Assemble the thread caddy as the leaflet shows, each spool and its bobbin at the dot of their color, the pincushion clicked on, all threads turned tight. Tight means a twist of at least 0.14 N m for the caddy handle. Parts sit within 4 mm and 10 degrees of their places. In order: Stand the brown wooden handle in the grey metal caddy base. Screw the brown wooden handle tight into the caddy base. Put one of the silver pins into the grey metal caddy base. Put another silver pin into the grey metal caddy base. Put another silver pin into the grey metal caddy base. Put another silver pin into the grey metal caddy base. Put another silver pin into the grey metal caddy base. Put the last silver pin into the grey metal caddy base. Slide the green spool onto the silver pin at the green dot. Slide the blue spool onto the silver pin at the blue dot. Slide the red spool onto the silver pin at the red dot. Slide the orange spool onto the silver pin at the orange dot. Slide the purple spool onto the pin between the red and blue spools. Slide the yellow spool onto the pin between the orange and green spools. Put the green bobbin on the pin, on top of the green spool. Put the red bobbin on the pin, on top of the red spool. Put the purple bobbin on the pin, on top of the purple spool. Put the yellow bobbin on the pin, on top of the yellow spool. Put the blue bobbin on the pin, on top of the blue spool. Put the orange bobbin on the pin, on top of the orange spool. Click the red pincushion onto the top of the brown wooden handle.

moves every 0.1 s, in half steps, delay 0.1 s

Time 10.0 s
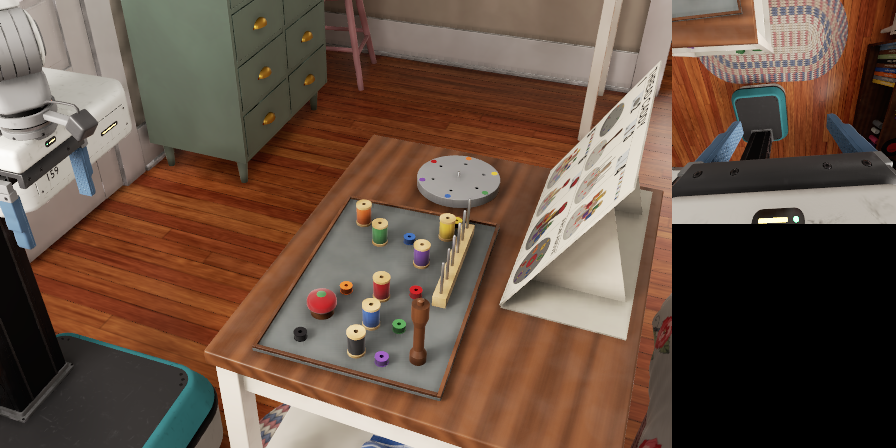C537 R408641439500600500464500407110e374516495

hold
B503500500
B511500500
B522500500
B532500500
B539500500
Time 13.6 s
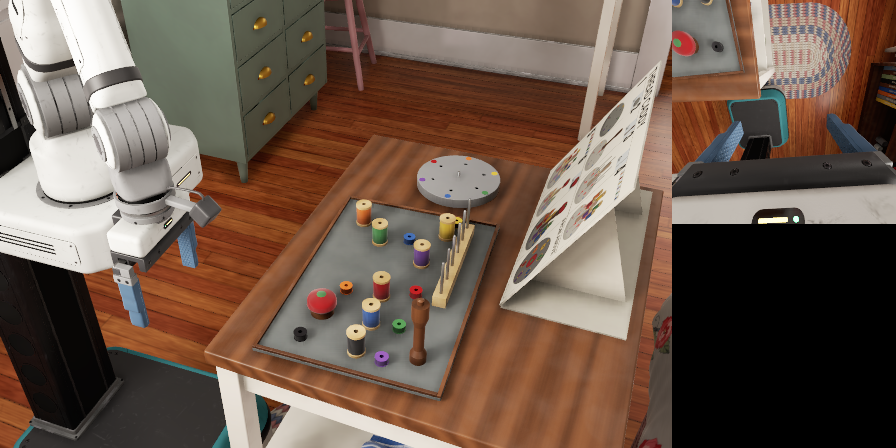C537 R441663427500600500464500407110e409537480

R502544496e492540508
R503544499e492540509
R503542499e492540509
R501534498e487538514
R501524498e487526514
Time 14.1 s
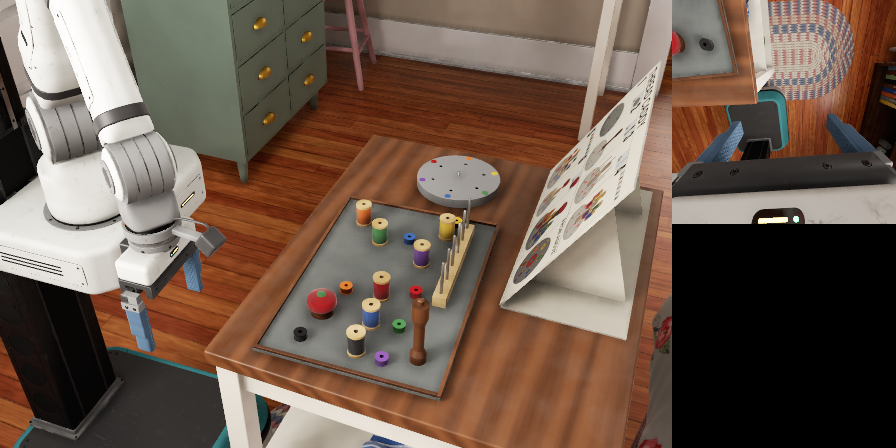C537 R441674427500600500464500407110e409548480

hold
hold
R502502496
hold
hold
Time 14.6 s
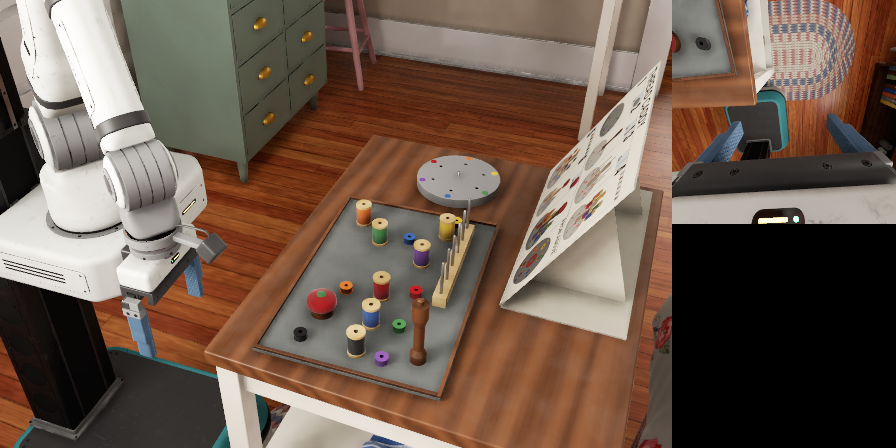C537 R441675426500600500464500407110e408551481

R528500501500496500460
R559496504502490501460
R593494507502486501460
R609492510500482500500
R615490510500480500460
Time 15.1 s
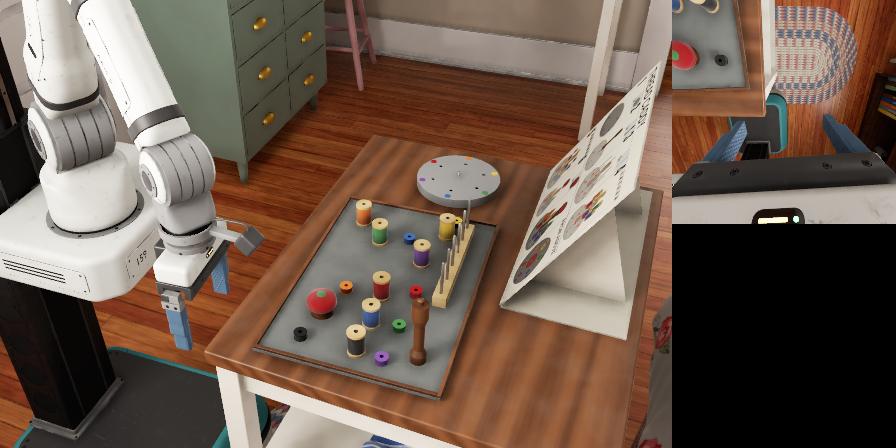C537 R455674428500600500471500404096e413553480

R617490511501480498460
R617492511501482498460
R617492511501482498500
R617492511500480500500
R620494510500480500500
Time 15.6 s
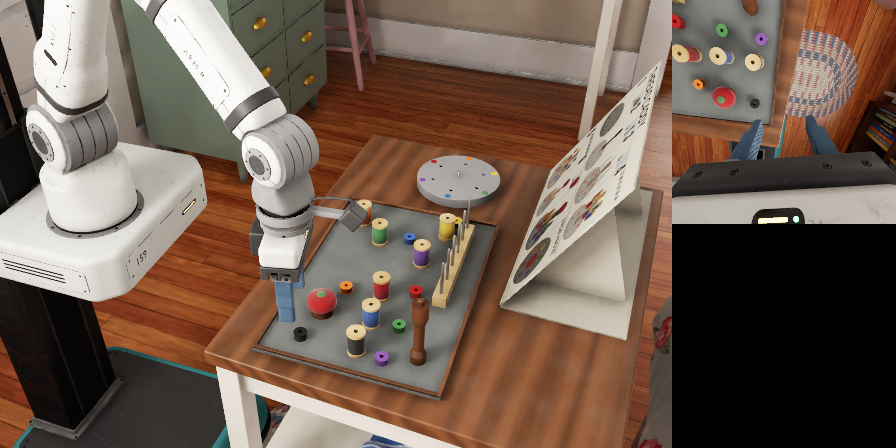C537 R484671431500600500488500401051e427557478

R620496510501480498500
R620496510501482498500
R616500508501482498500
R607504509501482498500
R582510507501484498500
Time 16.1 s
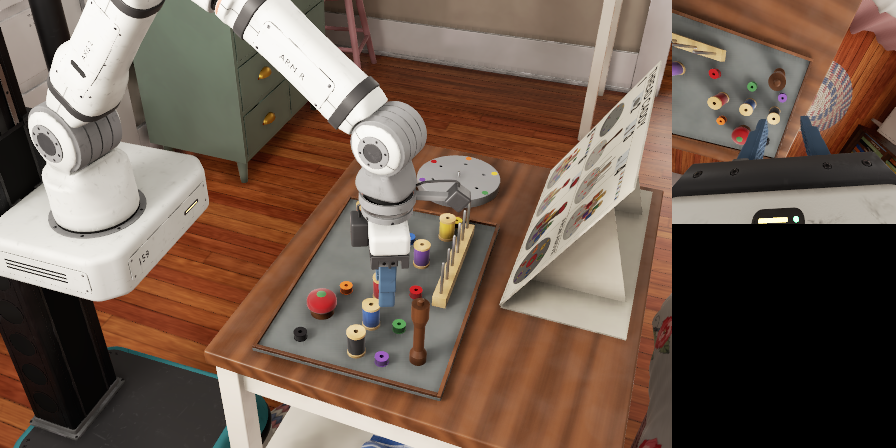C537 R515670435499600500505500400042e444567476

R556512502501488498500
R529510499501492498500
R512506498
hold
hold
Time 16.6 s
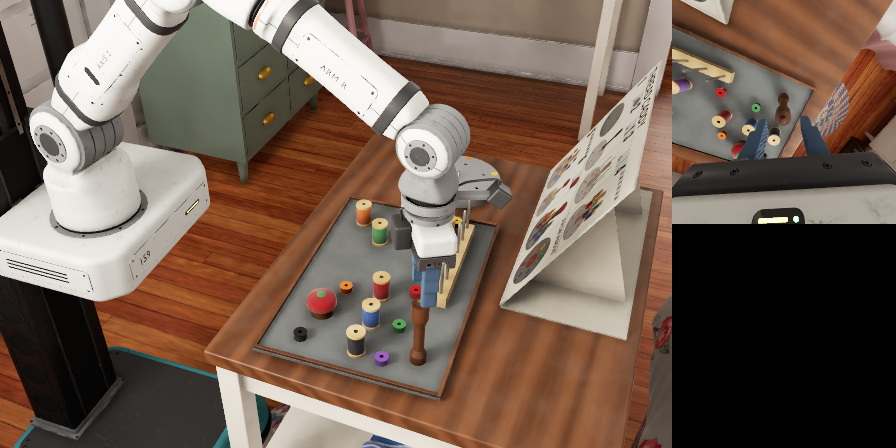C537 R525671436500600500513500401042e452573475

hold
hold
R502504496
R502506494
hold
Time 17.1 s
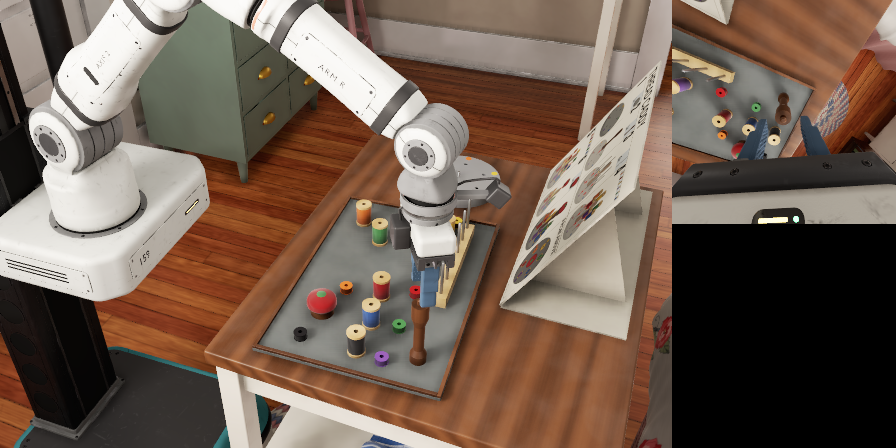C537 R525671435500600500513500401042e452573475

hold
hold
R500514500
R499526502
R499536502
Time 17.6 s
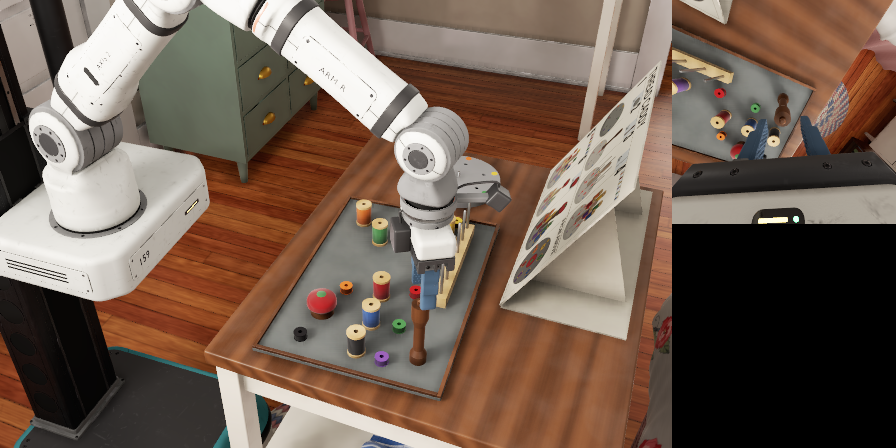C537 R525673435500600500513500401042e452574474

R500536500
R501538498
R501536498
R501530498
R499522497
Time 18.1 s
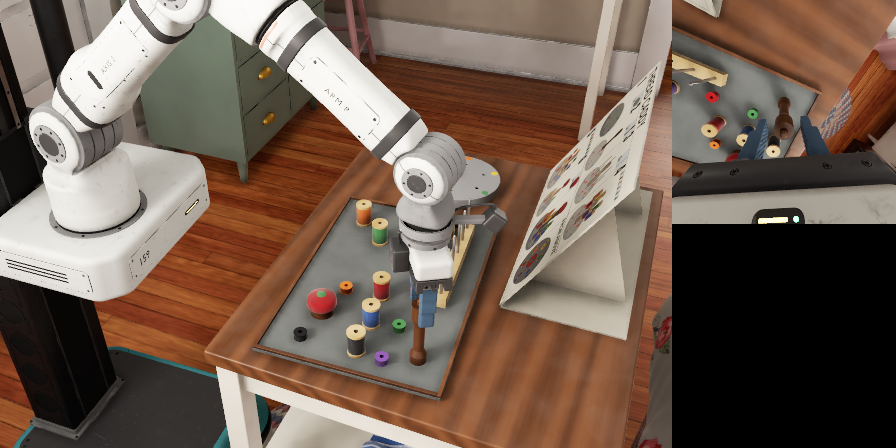C537 R525682436500600500513500401042e454576473

R499514497
hold
hold
R502502496499500502472
hold
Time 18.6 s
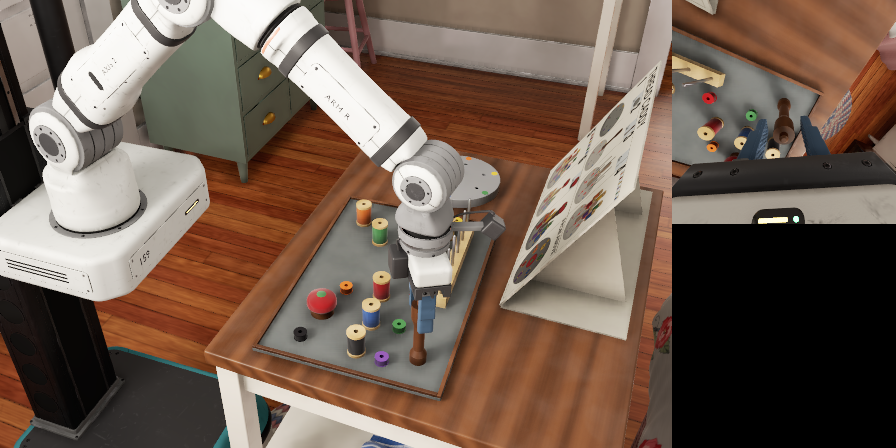C537 R525684436500600500513500401042e455577473

hold
hold
hold
hold
hold
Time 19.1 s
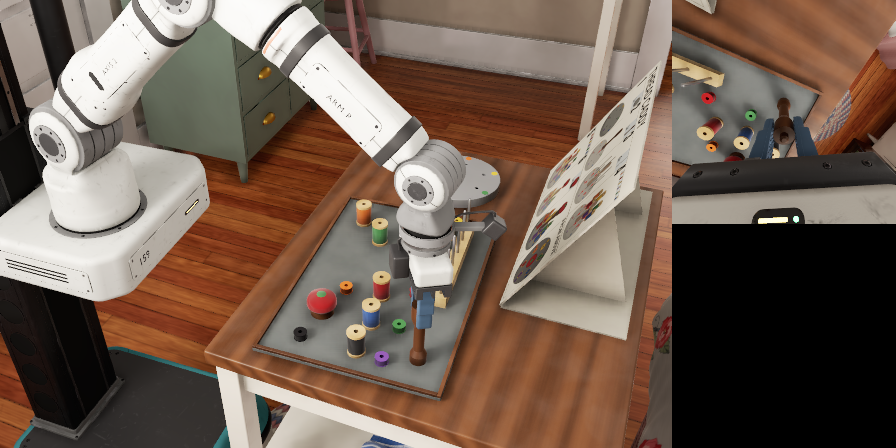C537 R525683436500600500513500401024e455577473

hold
R501482498
R502464501500498500500
R503454503501486498500
R503460512500470500500
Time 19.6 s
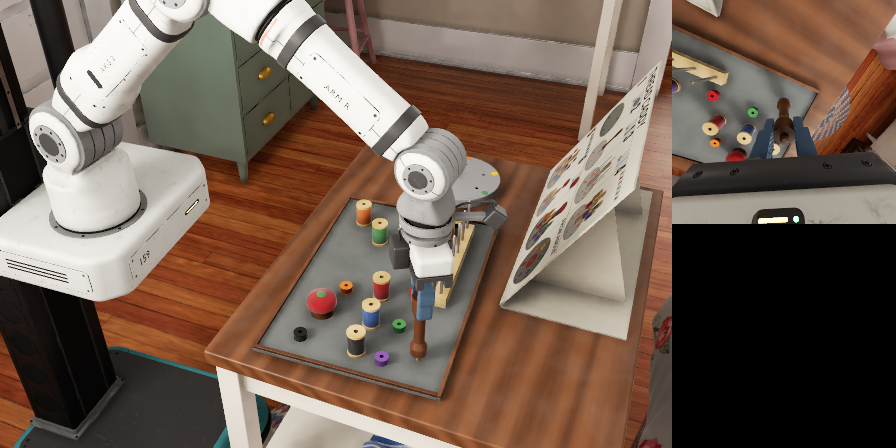C537 R525679436500600499514499401024e454576474

R506468533502462501500
R506476557502462501500
R506482577500462500500
R508488588500460500500
R513490592502460501500
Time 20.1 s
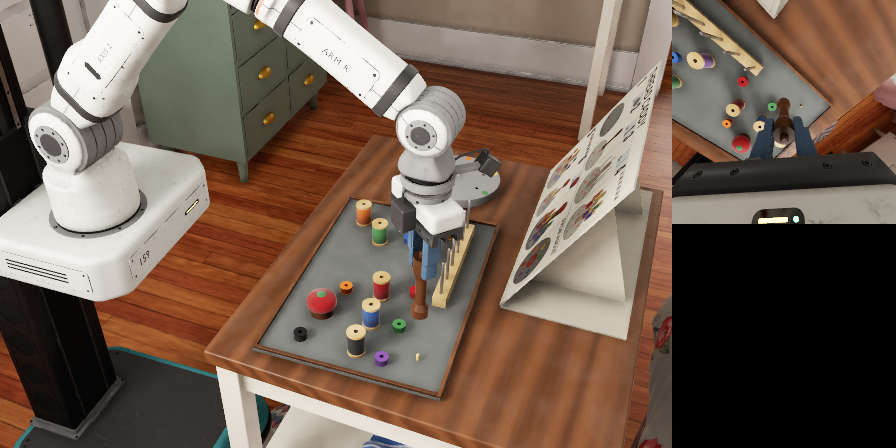C537 R526671447500600500542500409024e451570480

R513494592502462501500
R513496592502462501500
R515498593500462500500
R517498592500462500500
R517500592502462501500
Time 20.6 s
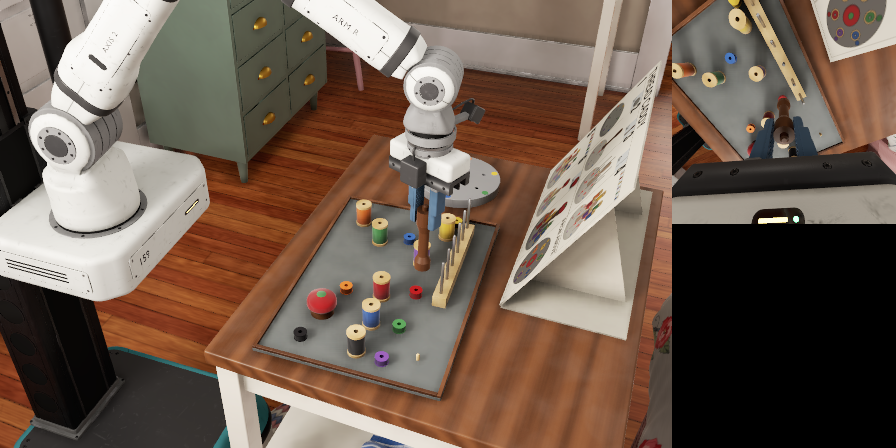C537 R529669474500600499573500432024e450567492

R520500591502462501500
R522502592503462499500
R524504591501460498500
R525504589500460500500
R527504590502462501500
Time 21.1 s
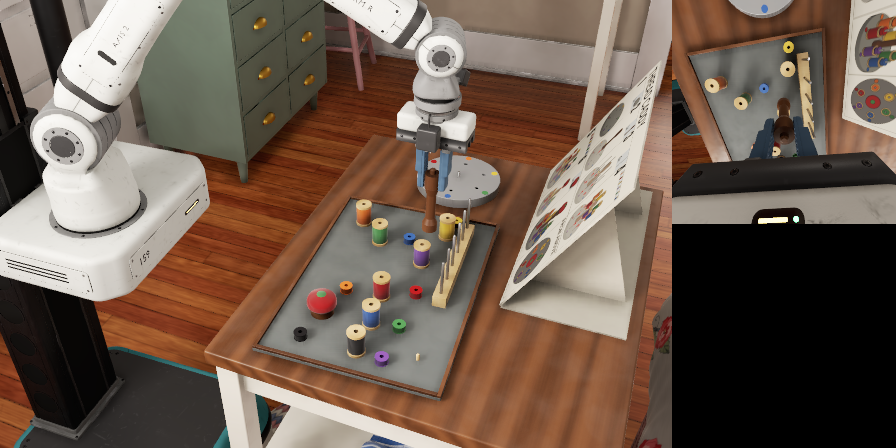C537 R535669498500600499592500461024e452567502

R530506589502462501500
R531506590502462501500
R534506588500462500500
R535508587501462498500
R535510587501460498500
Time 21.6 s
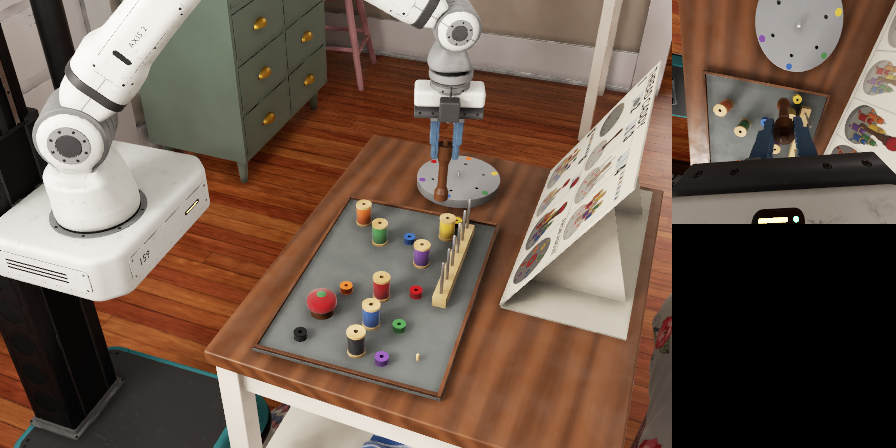C537 R542670520499600499600501491024e458572513

R537510587503460499500
R537510586502462501500
R535514580502462501500
R534516573500462500500
R527518555501464498500
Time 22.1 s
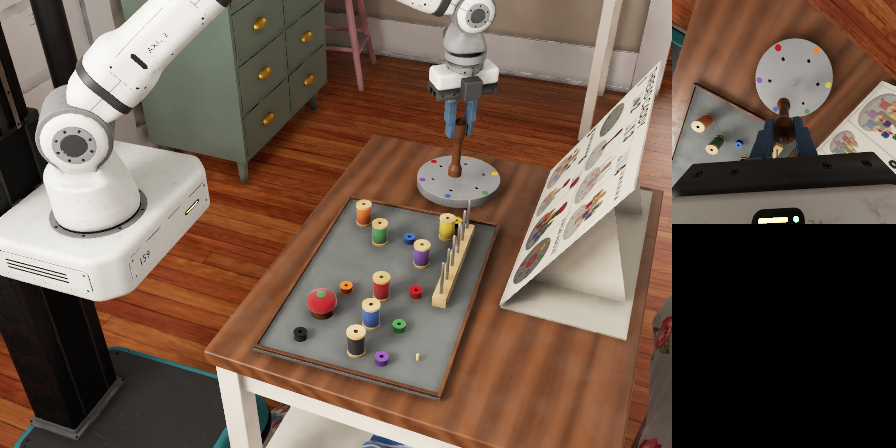C537 R551673544499600500596501529024e466581523

R518516534501466498500
R509510515503478499500
R504506506502490501500
hold
hold
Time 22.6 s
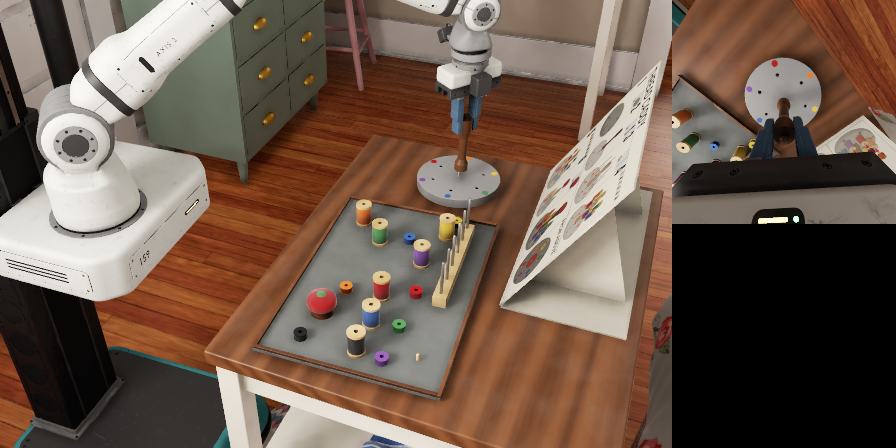C537 R555675551500600500588500548024e470586528

hold
hold
hold
R501500498
hold
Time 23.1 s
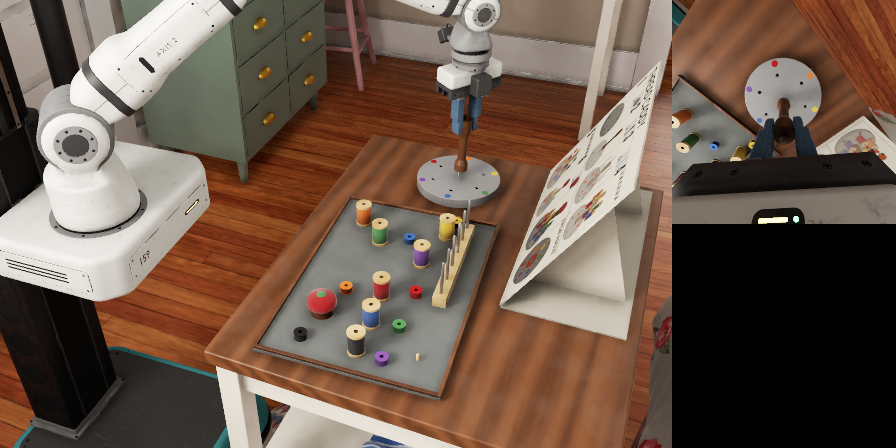C537 R555675551500600500588500548024e470587528

hold
hold
R498504499
R496506500
hold
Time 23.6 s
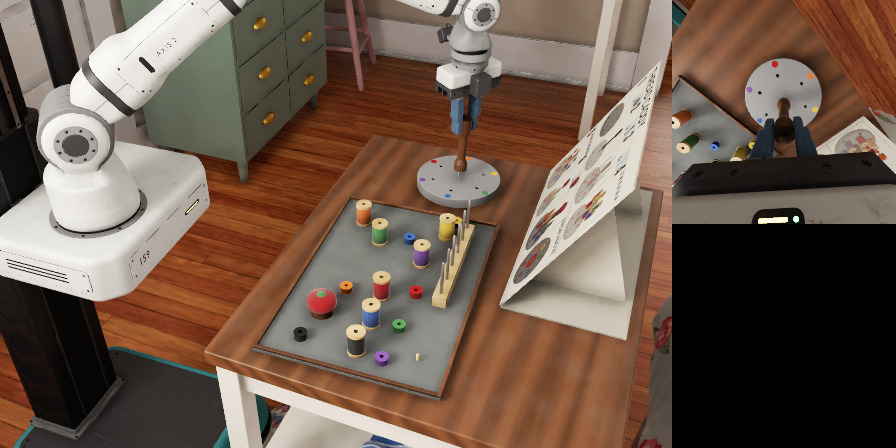C537 R554675552500600500588500548024e470587528

R499506497
R501512498
R501518498
R501518498
R501516498
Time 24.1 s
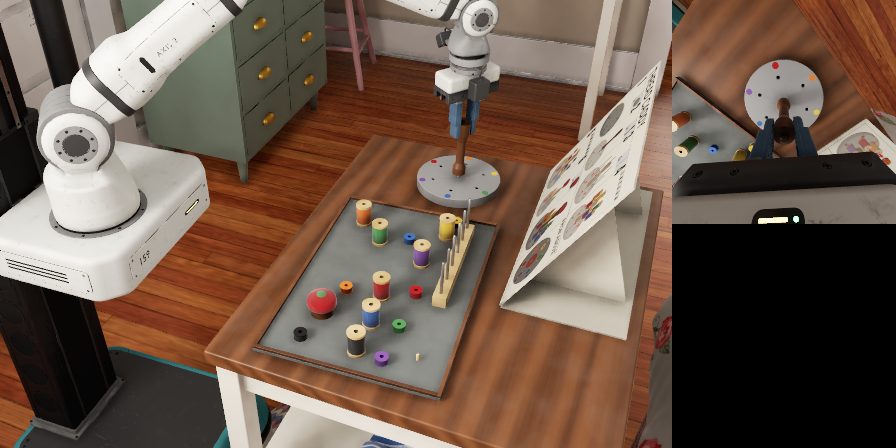C537 R554678552500600500588500548024e470587528

hold
hold
R503504497499500502500
hold
hold
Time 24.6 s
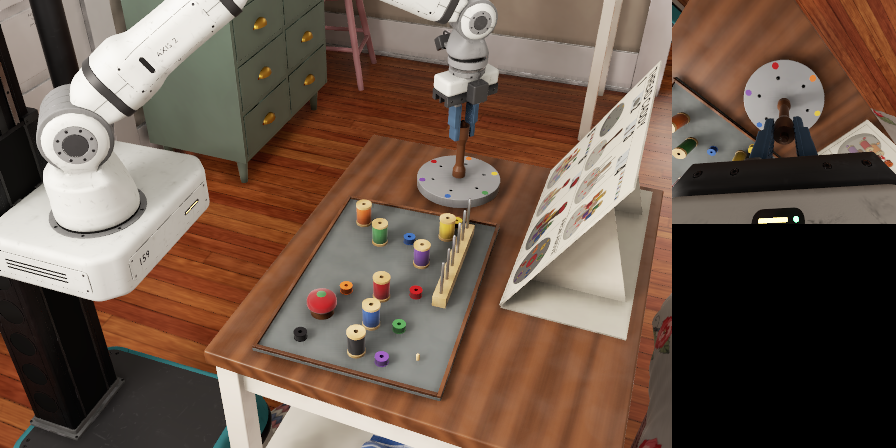C537 R554679552500600500588500548023e470587529

R502504496500542500500
R502504496500584500500
R502504496500606500500
R502504496500610500500
R502504496500610500500
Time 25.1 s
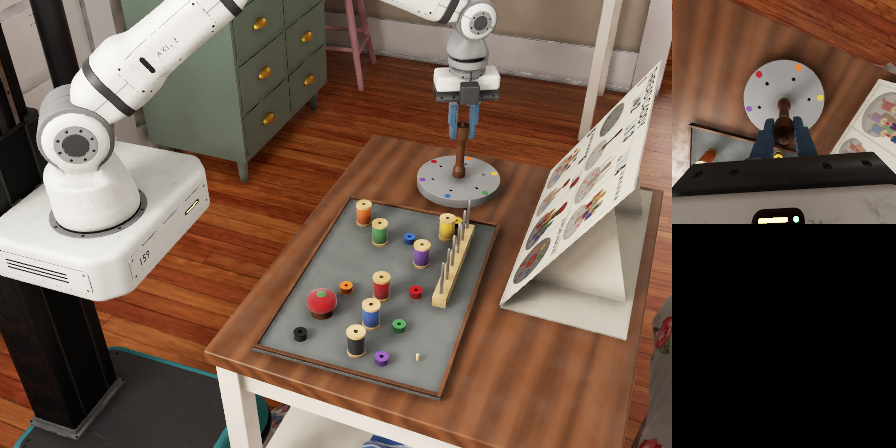C537 R554679552500600500600500494023e470587529

R502504496499610502500
R502504496499610502500
R500504496500610500500
R499504497500608500500
R499504497499608502500
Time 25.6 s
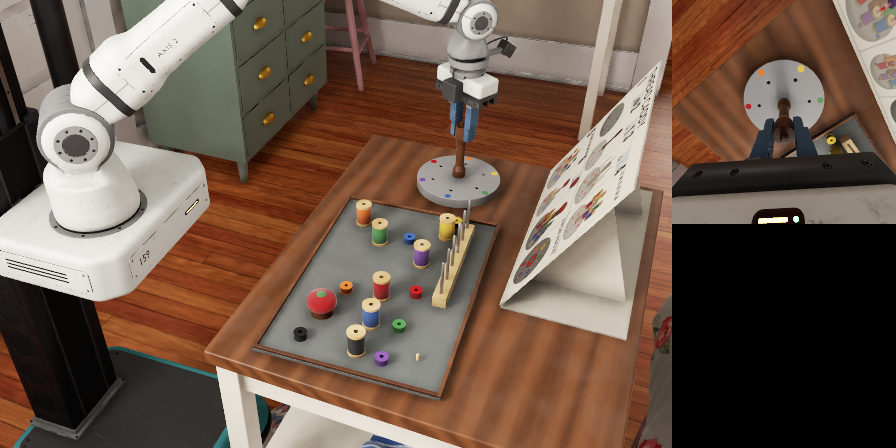C537 R554679552500600500551500414023e470587528

R499504497499608502500
R499504497499610502500
R499504497499610502500
R498504499500608500500
R498504499500608500500
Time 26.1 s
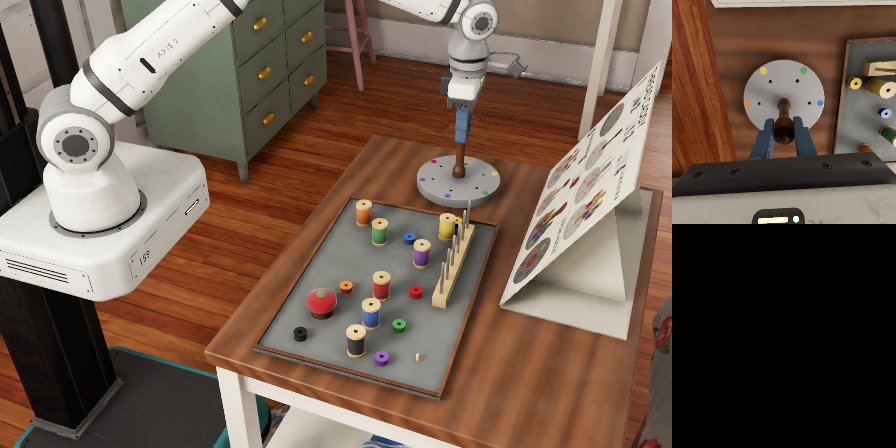C537 R554679552500600500467500406023e470587528

R500504500499608502500
R500504500500608500500
R500504500500608500500
R500504500500608500500
R502504501500608500500
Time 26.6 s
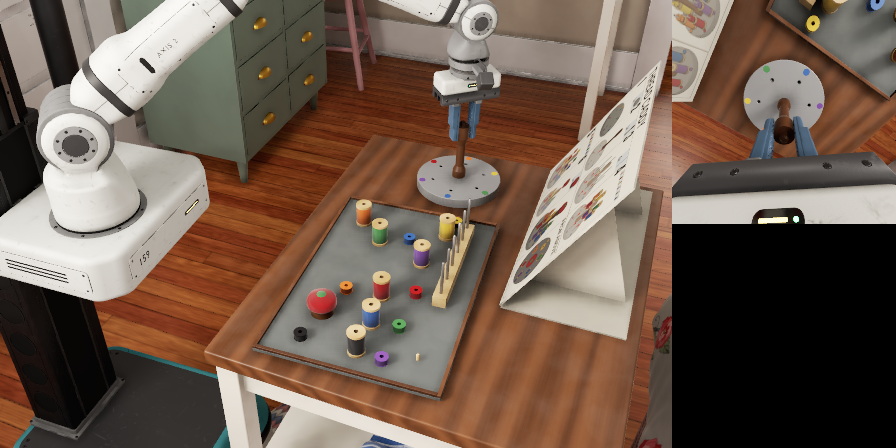C537 R554679551500600500401500483023e470587528

R502504501500608500500
R502504501500608500500
R502504501500608500500
R502504501500602500510
R502504501500566500500
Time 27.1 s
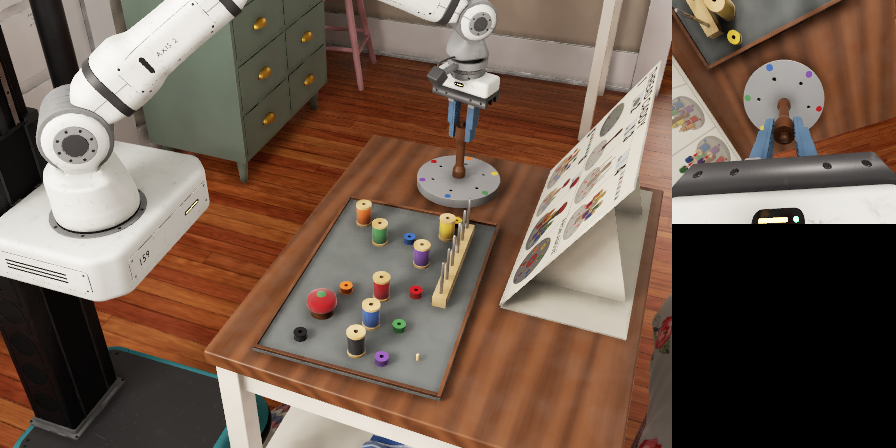C537 R554679552500600500429500571023e470587528

R504504500500526500500
R503504499
hold
hold
hold
